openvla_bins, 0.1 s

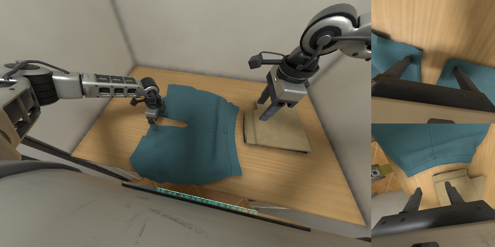R 243 -47 389, 0 54 84, 21 -82 53, 58. L -137 -20 640, 0 54 84, 22 -82 53, 108. Base. Head 12 57. Camera 542, 0 -54 -84

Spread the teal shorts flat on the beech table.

128 128 128 128 128 128 135 128 128 128 128 128 128 250 128 128 128 128 128
